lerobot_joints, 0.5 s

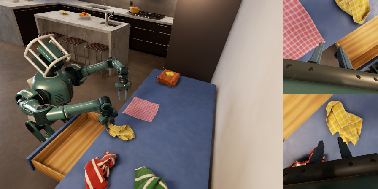R joints 112 23 -102 68 -63 86 -111, 558 -104 975, 3 19 -98, 44 88 18, 38. L joints 110 45 -91 92 -70 86 4, 505 175 990, 13 -27 -95, -71 -70 10, 38. Torso joints 265. Base. Camera 952 -758 1761, -25 78 -57, 93 37 10
{"right_j1.pos": 112.4, "right_j2.pos": 23.3, "right_j3.pos": -102.3, "right_j4.pos": 67.9, "right_j5.pos": -62.9, "right_j6.pos": 86.3, "right_j7.pos": -110.7, "right_grip.pos": 34, "left_j1.pos": 110.2, "left_j2.pos": 45.3, "left_j3.pos": -91.4, "left_j4.pos": 91.9, "left_j5.pos": -70.4, "left_j6.pos": 85.6, "left_j7.pos": 4.0, "left_grip.pos": 35, "t1.pos": 265.0, "forward.pos": 0.0, "left.pos": 0.0, "turn_left.pos": 0.0}

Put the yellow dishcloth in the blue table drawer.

{"right_j1.pos": 107.4, "right_j2.pos": 24.9, "right_j3.pos": -101.7, "right_j4.pos": 65.6, "right_j5.pos": -62.1, "right_j6.pos": 82.7, "right_j7.pos": -112.5, "right_grip.pos": 31, "left_j1.pos": 108.3, "left_j2.pos": 35.7, "left_j3.pos": -94.9, "left_j4.pos": 88.8, "left_j5.pos": -71.1, "left_j6.pos": 76.4, "left_j7.pos": 29.6, "left_grip.pos": 32, "t1.pos": 265.3, "forward.pos": -0.1, "left.pos": 0.0, "turn_left.pos": 0.0}
